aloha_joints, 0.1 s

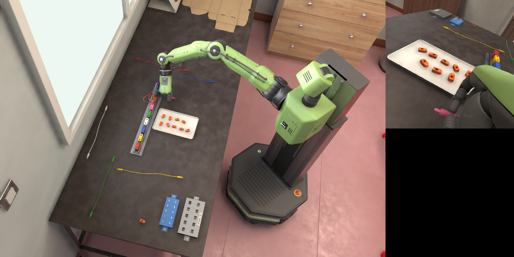R joints -51 111 53 74 84, 407 -552 31, -13 19 -97, 73 68 3, 0, tips 18 38 105, 19 57 107, 7 45 62, -10 43 56. Torso joints 498. Base. Camera 1145 427 1669, -37 -39 -84, -80 60 7
[-0.898, 1.936, 0.919, 1.293, 1.464, 0.00, 0.018, 0.038, 0.105, 0.019, 0.057, 0.107, 0.007, 0.045, 0.062, -0.010, 0.043, 0.056, 0.498, 0.000, 0.000, 0.000]

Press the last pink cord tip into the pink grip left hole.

[-0.840, 1.999, 0.991, 1.153, 1.434, 0.00, 0.018, 0.044, 0.102, 0.020, 0.050, 0.103, 0.007, 0.045, 0.063, -0.010, 0.043, 0.056, 0.498, 0.000, 0.000, 0.001]
